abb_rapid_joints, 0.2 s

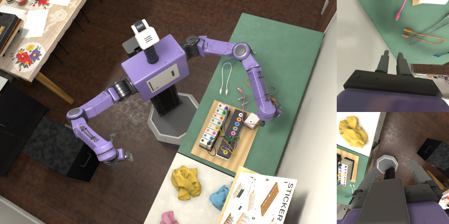R joints 154 66 52 91 -7 -147 101, 441 -419 1209, 0 0 -100, -36 -93 0, 94. L joints 110 39 56 66 39 121 -100, 598 447 1005, -11 60 -79, -99 -17 1, 25. Torso joints 749. Base. Camera 901 -167 2490, -39 6 -92, 51 84 -17
T_ROB_R: MoveAbsJ [154.4,66.3,51.8,90.8,-7.5,-146.7,101.0], vmax, fine, tool0;
T_ROB_R: g_MoveTo 94.0;
T_ROB_L: MoveAbsJ [109.6,39.2,56.5,66.4,38.8,121.0,-100.3], vmax, fine, tool0;
T_ROB_L: g_MoveTo 24.5;
Set_torso [748.9];
Set_base [0.0,0.0,0.0];

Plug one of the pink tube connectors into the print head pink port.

T_ROB_L: MoveAbsJ [107.7,39.3,57.1,66.4,38.8,119.5,-98.6], vmax, fine, tool0;
